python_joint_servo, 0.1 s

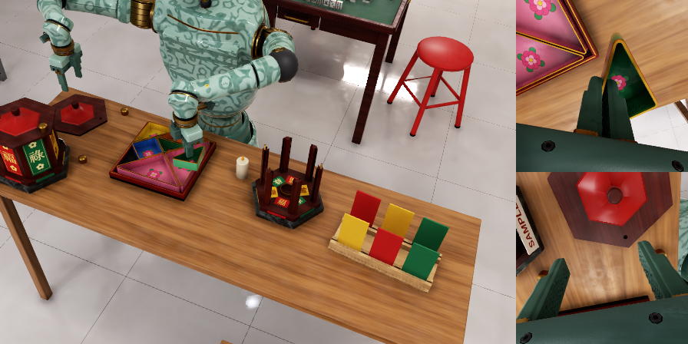R joints 122 78 -94 122 145 -125 -1, 414 -360 189, -1 -1 -100, -100 -2 1, 70. L joints 132 24 -115 80 149 -101 41, 580 152 214, -1 1 -100, 61 79 0, 3. Torso joints 217. Base. Camera 1569 682 1335, -65 -21 -73, -36 93 5
right.servo_j([2.131, 1.353, -1.635, 2.131, 2.537, -2.188, -0.023])
right.gripper.move(0.070)
left.servo_j([2.308, 0.427, -2.014, 1.397, 2.605, -1.764, 0.722])
left.gripper.move(0.003)
torso.move(0.217)
base.move(0.000, 0.000, 0.000)

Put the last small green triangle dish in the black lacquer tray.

right.servo_j([2.132, 1.354, -1.634, 2.132, 2.538, -2.188, -0.023])
left.servo_j([2.283, 0.307, -2.040, 1.376, 2.590, -1.658, 0.877])
left.gripper.move(0.000)
